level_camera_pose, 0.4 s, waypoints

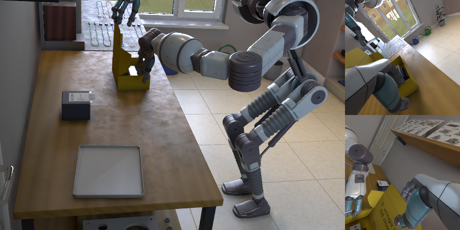R -169 583 1935, -21 94 -26, -56 -33 -76, 59, tips 21 19 154, 30 98 155, 6 98 155. L -59 783 1794, -10 99 7, 22 10 -97, 47, tips 21 -24 153, 30 -91 154, 6 -92 154. Base. Camera 1633, 4 48 88, 100 -9 0
R458646734479594474444467424059t500500500i500500500m500500500 L485696699490599507522510403047t500500500i500500500m500500500 B500500500

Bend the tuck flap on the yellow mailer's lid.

R465648736479594474444467424059m500501499 L485698698490599506522508403047m500501500
